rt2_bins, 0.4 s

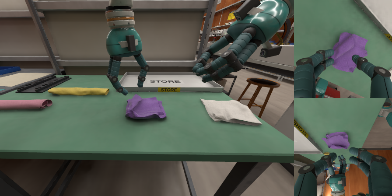R 451 -132 145, 6 65 -75, -100 4 -5, 28, tips 0 -23 145, 12 22 147, -12 22 147. L 499 46 86, 8 -7 -99, 56 -83 10, 40, tips 0 29 146, 12 -28 147, -12 -28 147. Base. Head 0 29. Camera 199 0 206, 88 0 -48, 0 -100 0

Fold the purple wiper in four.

0 130 129 134 162 131 132 198 128 128 128 128 128 128 128 128 128 142 121 121 136 130 70 174 128 128 128 128 128 128 128 128 128 128 128 128 128 128
